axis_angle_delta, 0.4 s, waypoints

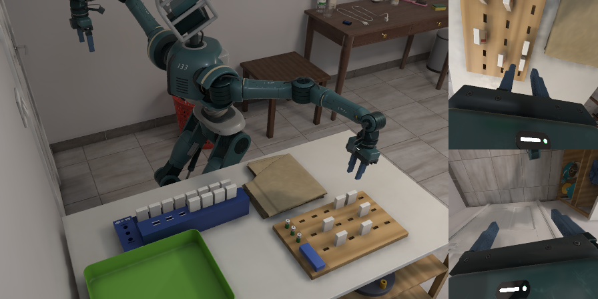R 381 -293 417, 0 0 -100, 0 100 0, 110. L -172 741 177, 13 -2 -99, -14 -99 0, 32. Base. Camera 843 1407 1141, -45 -65 -61, -83 56 0

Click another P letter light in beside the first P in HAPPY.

right position: 0.0 0.0 0.0
left position: -1.6 0.0 -9.5; rotation: 0.33 0.92 -0.21 0.3
base: 0.0 0.0 0.0
